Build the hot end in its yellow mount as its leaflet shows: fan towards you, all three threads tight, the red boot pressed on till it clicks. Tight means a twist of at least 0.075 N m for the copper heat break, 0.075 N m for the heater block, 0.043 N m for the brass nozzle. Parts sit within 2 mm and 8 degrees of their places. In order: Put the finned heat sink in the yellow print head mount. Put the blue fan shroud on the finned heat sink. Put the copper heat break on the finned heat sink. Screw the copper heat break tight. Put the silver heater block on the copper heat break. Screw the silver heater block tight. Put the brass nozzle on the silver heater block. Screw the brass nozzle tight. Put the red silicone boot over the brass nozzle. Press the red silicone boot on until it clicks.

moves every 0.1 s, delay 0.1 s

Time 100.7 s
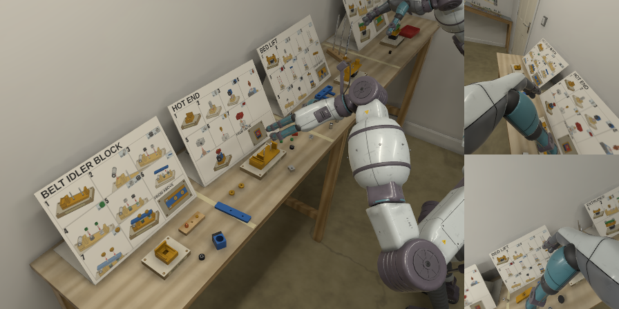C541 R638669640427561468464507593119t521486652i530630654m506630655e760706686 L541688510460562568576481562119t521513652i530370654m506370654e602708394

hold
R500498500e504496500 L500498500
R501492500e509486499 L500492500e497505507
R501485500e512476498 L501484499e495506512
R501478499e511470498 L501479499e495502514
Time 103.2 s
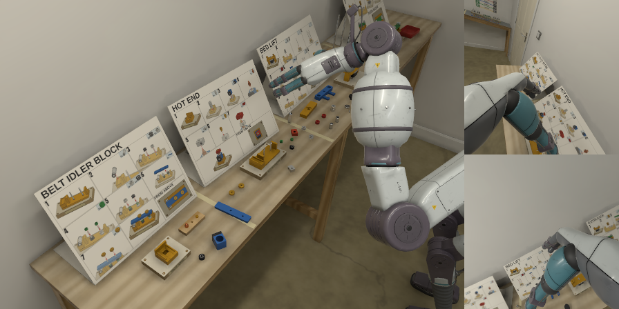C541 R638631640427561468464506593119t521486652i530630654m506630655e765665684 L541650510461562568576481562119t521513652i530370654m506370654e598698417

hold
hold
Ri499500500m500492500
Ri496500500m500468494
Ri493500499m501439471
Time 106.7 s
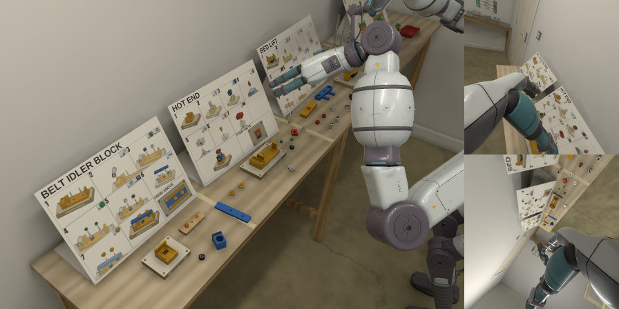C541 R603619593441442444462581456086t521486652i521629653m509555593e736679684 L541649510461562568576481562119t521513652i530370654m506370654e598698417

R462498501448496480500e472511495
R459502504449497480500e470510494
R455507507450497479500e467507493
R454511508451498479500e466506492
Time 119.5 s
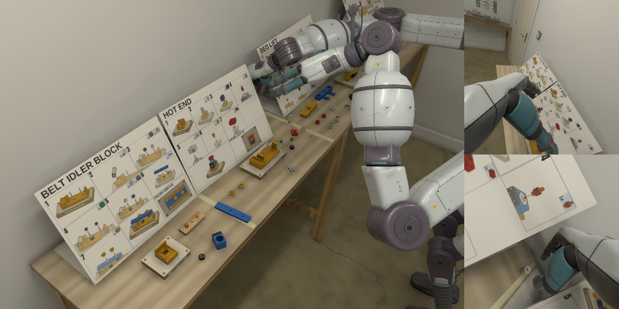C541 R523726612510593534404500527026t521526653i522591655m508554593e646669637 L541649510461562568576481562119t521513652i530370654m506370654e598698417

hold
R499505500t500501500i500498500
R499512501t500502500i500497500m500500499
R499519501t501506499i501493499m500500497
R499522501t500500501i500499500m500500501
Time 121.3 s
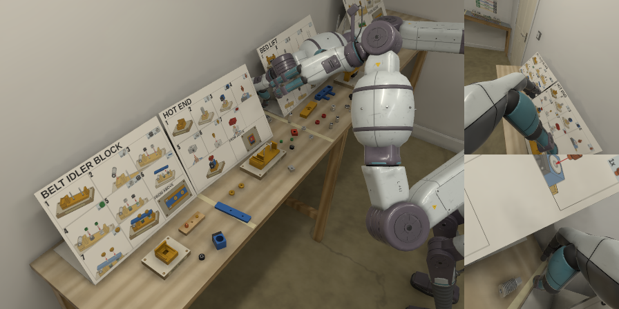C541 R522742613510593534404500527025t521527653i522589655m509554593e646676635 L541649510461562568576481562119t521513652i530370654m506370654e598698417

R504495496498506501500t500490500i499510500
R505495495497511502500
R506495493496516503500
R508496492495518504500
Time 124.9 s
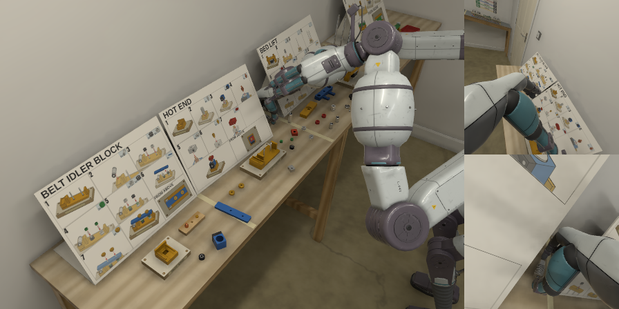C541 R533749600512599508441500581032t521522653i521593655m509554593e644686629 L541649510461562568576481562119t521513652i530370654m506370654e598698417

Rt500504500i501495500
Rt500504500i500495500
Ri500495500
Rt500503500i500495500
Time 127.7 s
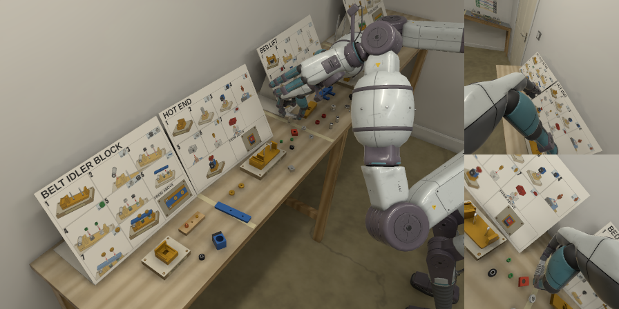C541 R555731577506598517406499535022t521528653i522586654m509555579e654678645 L541649510461562568576481562119t521513652i530370654m506370654e598698417

R516501479499473499500e513498514
R515501480499473499500e513498513
R514502479500473499500e512499512
R513503480500473500500e511499511
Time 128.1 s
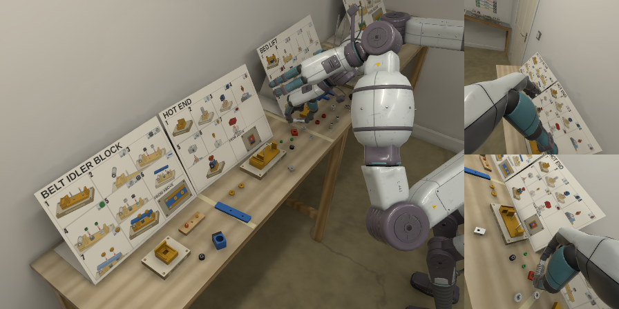C541 R561731569500598519400500498022t521528653i522586654m509555579e659677650 L541649510461562568576481562119t521513652i530370654m506370654e598698417

R512504480499472500500e510499510
R511505482499472500500
R510504483499472500500
R509506482499472500500t502509498m500501499
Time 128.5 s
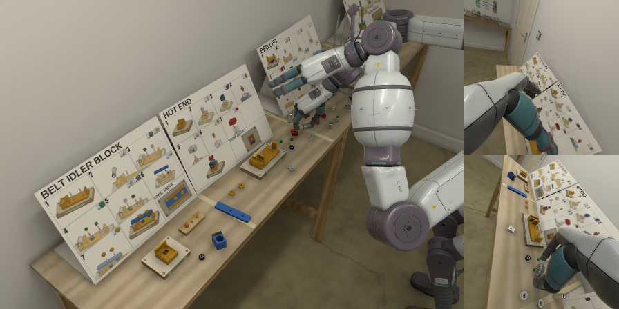C541 R565732561492598518408500461022t521528653i522586654m509555579e663677654 L541649510461562568576481562119t521513652i530370654m506370654e598698417

R507507483499472500500
R506510484500472500500e502496503
R505511485500472500500e500495501
R503514486499472500500e498497499
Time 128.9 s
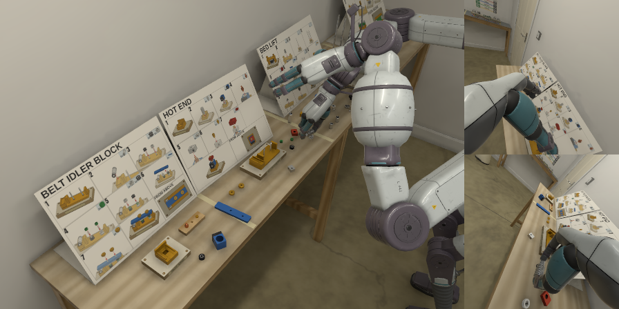C541 R568736554485598515430500429023t522528653i522586654m509556578e663676655 L541649510461562568576481562119t521513652i530370654m506370654e598698417

R501516488499473500500
R500519492499477500500
R498518495499482500500
R498517498499487499500
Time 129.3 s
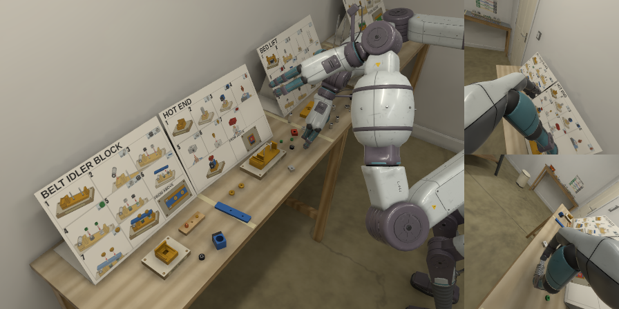C541 R568742550481598509456500410023t522528653i522586654m509556578e662677653 L541649510461562568576481562119t521513652i530370654m506370654e598698417

R499513499500492499500
R499507500
R499503500500499500500
hold
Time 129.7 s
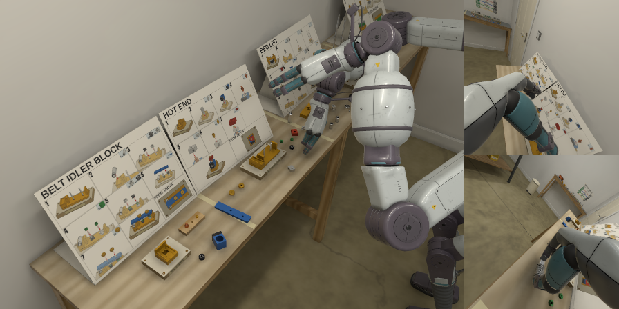C541 R567746550481598508463500407023t522528653i522586654m509556578e662679652 L541649510461562568576481562119t521513652i530370654m506370654e598698417

hold
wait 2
R500503500
R500506500
R501507500
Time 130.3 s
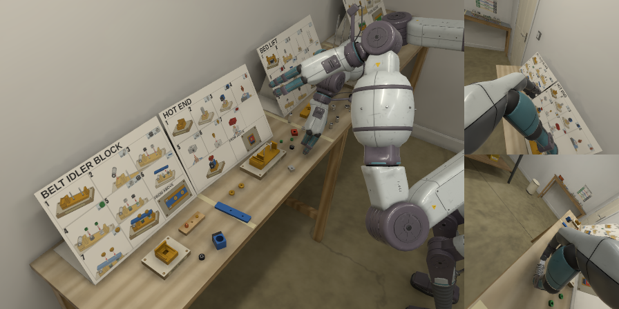C541 R567747550481598507463500407023t522528653i522586654m509556578e662680652 L541649510461562568576481562119t521513652i530370654m506370654e598698417

R500506500
R500505500
hold
R501502500
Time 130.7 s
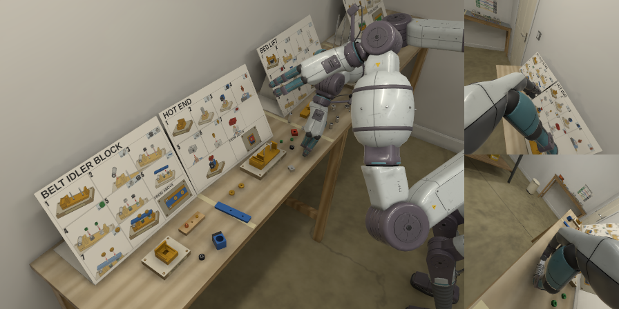C541 R567749550481598507463500407023t522528653i522586654m509556578e662681652 L541649510461562568576481562119t521513652i530370654m506370654e598698417

R501503500
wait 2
R500501500t500516497i502484497m500500502
R500500500i502485497
Rt501505499i501495499m500499500
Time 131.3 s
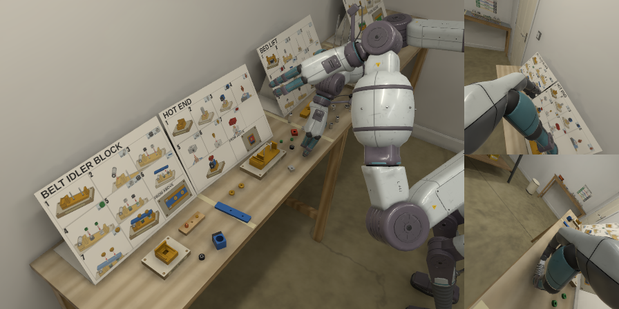C541 R567749550481598507463500407022t522529653i522586655m509556579e662681652 L541649510461562568576481562119t521513652i530370654m506370654e598698417

Rt501499500i500501500m500500499
Rt501499500
Rt500499500i500501500
Rt500499500i500501500
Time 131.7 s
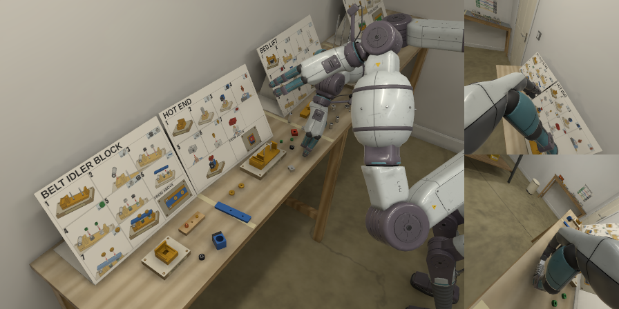C541 R567749550481598507463500407025t522526653i522587655m509556579e662681652 L541649510461562568576481562119t521513652i530370654m506370654e598698417

Rt500497500i499503500
Rt500493500i499509500m500499504
Ri499510500m500499508
Ri499509499m500498509
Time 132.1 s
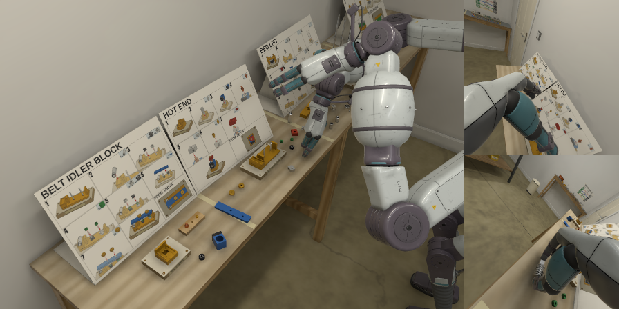C541 R567749550481598507463500407032t522522653i522593655m509555581e662681652 L541649510461562568576481562119t521513652i530370654m506370654e598698417

Rt500499500i500502500m500500507
Ri500499500m500500506
hold
hold
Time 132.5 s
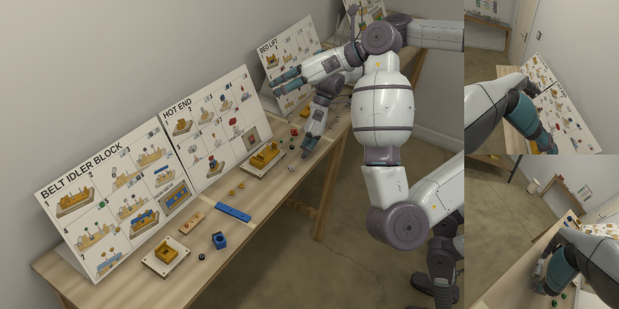C541 R567749550481598507463500407036t522519653i521597654m509554591e662681652 L541649510461562568576481562119t521513652i530370654m506370654e598698417

Ri500499500
hold
Rm500500501
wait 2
R500497500
R500494500
R500488501499500498500e498491501
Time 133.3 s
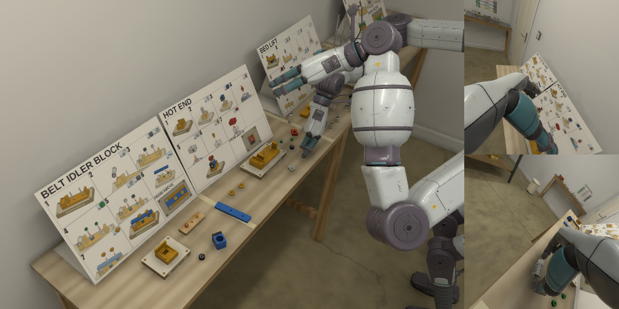C541 R567748550481598507463500407036t522519653i521596654m509554593e662681652 L541649510461562568576481562119t521513652i530370654m506370654e598698417

R500484501498502495500
R499484502497510494500
R499489501497519494500
R499494502497526495500
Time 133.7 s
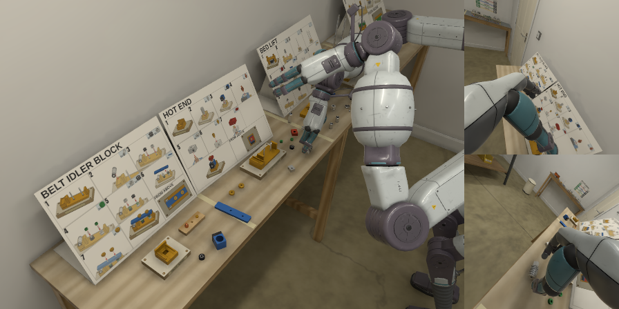C541 R567742551489599506451500413036t522519653i521596654m509554593e661677653 L541649510461562568576481562119t521513652i530370654m506370654e598698417

R500496502497529496500
R500497502497530497500e503501502
R500498502497530498500t499502500i500498500
R500498502498530498500t499500500i501500500
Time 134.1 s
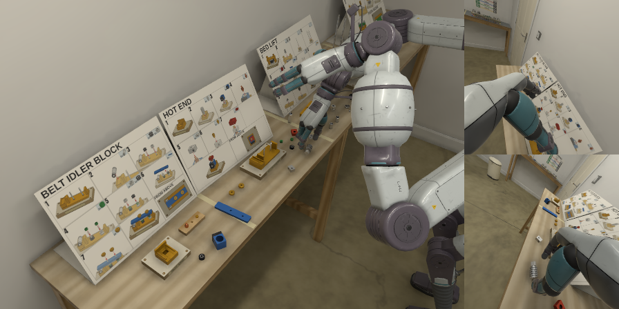C541 R568741551497600504420500440035t522520653i521596654m509554593e662677653 L541649510461562568576481562119t521513652i530370654m506370654e598698417

R501500502498531499500t500506500i501494500m500500499
R501499502498531499500t500501500i500499500m500501500e498511495
R502500502497530499500
R501499502498530500500t500508499i500492499m500500498
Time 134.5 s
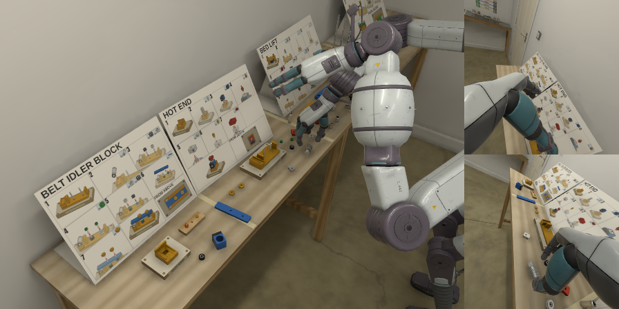C541 R568740552500600500402500478032t521522653i522594654m509555593e662682652 L541649510461562568576481562119t521513652i530370654m506370654e598698417

R502501502498530500500t500501500i500499500m500499500e493512489
R502501502499529500500t500502500i500498500
R502501503499527500500t500497501i500503501m500500501
R503501502500523500500
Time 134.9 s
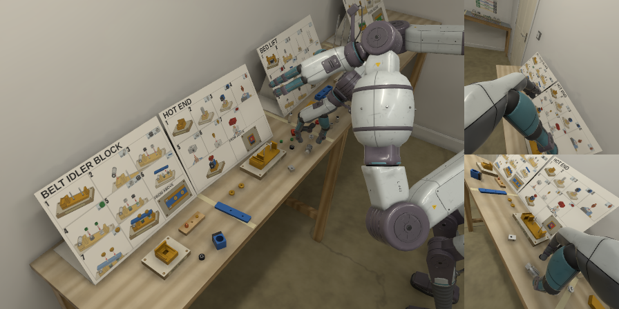C541 R569740553500600496402500518027t521525653i522591655m509554593e659688647 L541649510461562568576481562119t521513652i530370654m506370654e598698417

R503502503500519500500t500499500i500501500e492506490
R503501501501513500500
R502501501501507500500
R501500500501503500500
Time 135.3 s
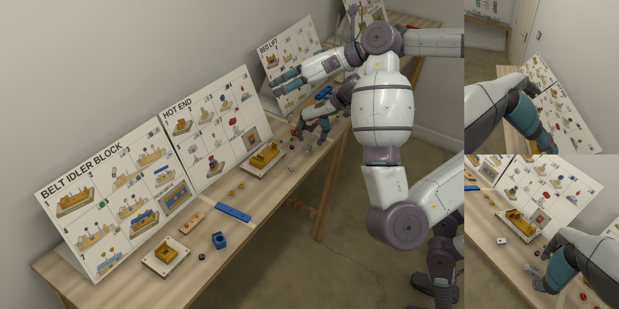C541 R570741554499600496407500538029t521524653i522592655m509554593e657690644 L541649510461562568576481562119t521513652i530370654m506370654e598698417

hold
hold
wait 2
R500501501497500501500t500504500i500497500
R500502502493500503500t500502500i500498500
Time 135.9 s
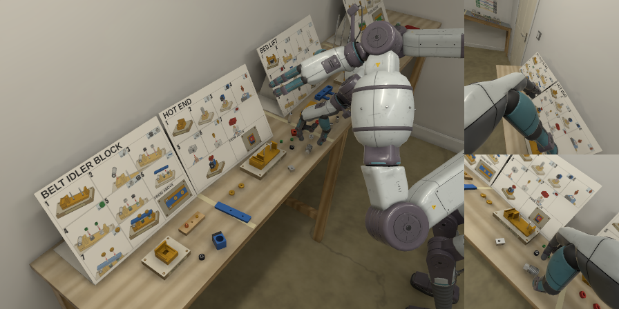C541 R570741554499600496408500538029t521524653i522592655m509554593e658690644 L541649510461562568576481562119t521513652i530370654m506370654e598698417

R501503503490500504500t501511498i501490498m500500498
R502504503487500505500t500502500i500498500m500501500
R502506503485500506500t500503500i500497500
R502508503483500507500t500510498i501490498m500500498e533520518
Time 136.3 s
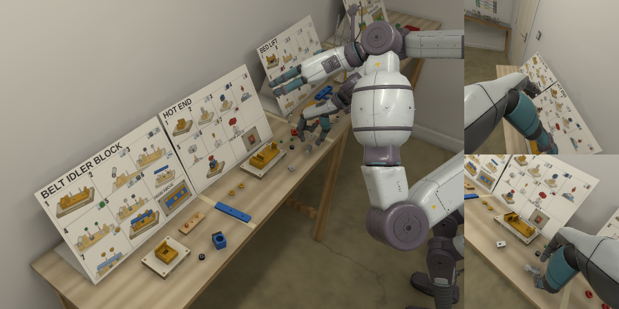C541 R570742554493598482408501538020t522530653i522586654m509554592e666697650 L541649510461562568576481562119t521513652i530370654m506370654e598698417

R502508504482500508500t500499500i500501500m500500501e536520518
R501508505481500508500i499504501
R502510504480500508500
R502510503480500508500
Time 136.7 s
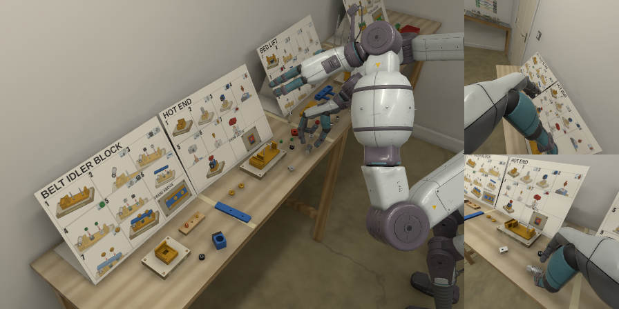C541 R570745555484590459408501538020t522530653i522586654m509555593e680705656 L541649510461562568576481562119t521513652i530370654m506370654e598698417

R502510503480500508500
R501509503481500508500e534523506
R501509503483500508500e530520504
R501507502485500507500
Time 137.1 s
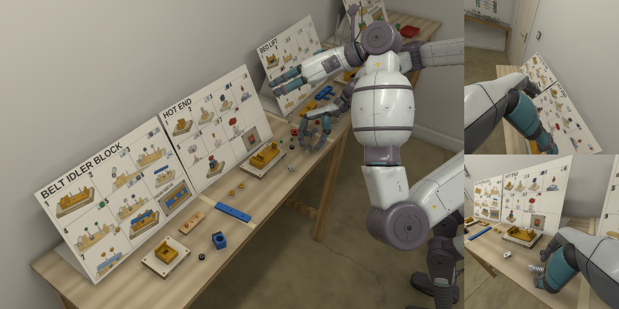C541 R570748555475574438407501538021t522529653i522587655m509555593e693714659 L541649510461562568576481562119t521513652i530370654m506370654e598698417

R501506502488501505500
R501504501491501504500
R500503500495500502500
R500504500
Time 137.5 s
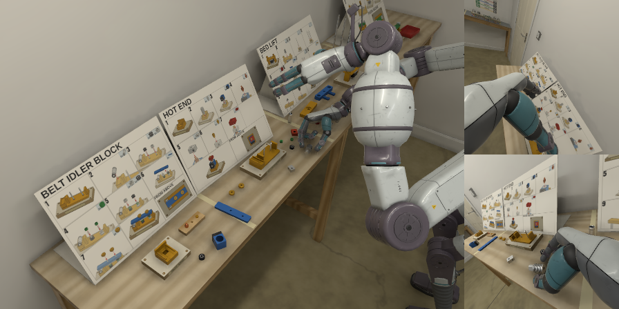C541 R570749555470563428408500538021t522529653i522587655m509555593e700719658 L541649510461562568576481562119t521513652i530370654m506370654e598698417

hold
R500502500
Rt499500501
hold
Rt499499501
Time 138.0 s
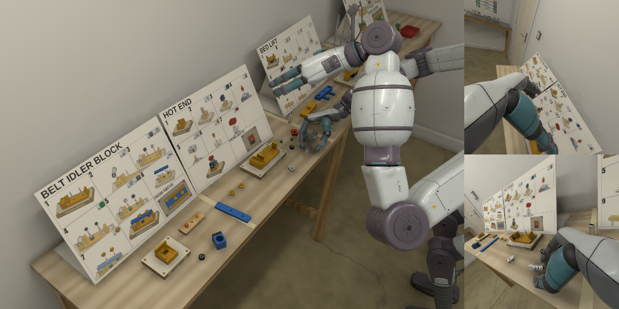C541 R570750555471562427407501538021t522529653i522587655m509555593e700719658 L541649510461562568576481562119t521513652i530370654m506370654e598698417

hold
Rt498499500
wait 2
R500501500t499503500i501497500
Rt499504499m500500499
R500501501t500508498i501494499m500500497
Rt500511498i501491498m500499496
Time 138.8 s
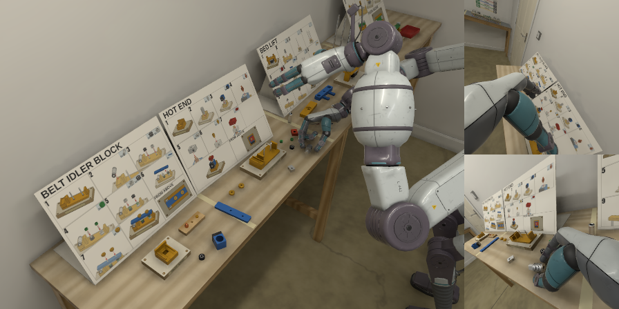C541 R570750555471562427407501538015t523533653i523583654m509555592e700719658 L541649510461562568576481562119t521513652i530370654m506370654e598698417

Rm500500496
Rm500500496
Rt499501500i500499500m500500496
Rt499499500i500501501m500500496
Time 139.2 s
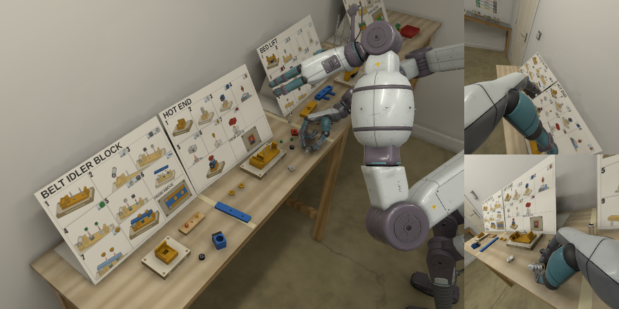C541 R570750556471562427407501538007t523539652i524578653m509555586e700719658 L541649510461562568576481562119t521513652i530370654m506370654e598698417

Rt499500500m500500496
Ri500499500
Rt499501500m500500499
Rm500500501
